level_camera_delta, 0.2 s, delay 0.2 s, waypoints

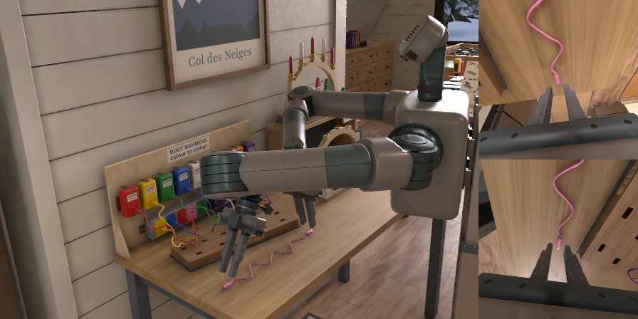R 192 733 1467, 18 96 19, -74 0 68, 26. L -68 730 1184, -33 87 -37, 74 0 -67, 26. Base. Camera 784, -2 32 95, 100 5 0

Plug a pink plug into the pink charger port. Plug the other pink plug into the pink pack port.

R499515501500499501500 L499515499500502500500 B500500500
